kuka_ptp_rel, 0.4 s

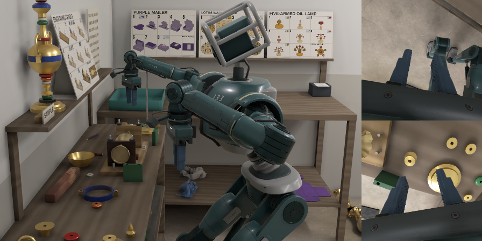R joints 106 94 -85 86 -93 111 -26, 321 -601 930, 0 0 -100, 29 -96 0, 45. L joints 106 78 -80 126 -72 109 -129, 321 321 951, -1 0 -100, 0 -100 0, 32. Torso joints 256. Base. Camera 639 1586 1420, -24 -94 -25, -97 24 1

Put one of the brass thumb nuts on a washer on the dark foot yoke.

R: PTP_REL {A1 -7.37, A2 -4.86, A3 -4.34, A4 -16.02, A5 -0.05, A6 -11.93, A7 -20.08}
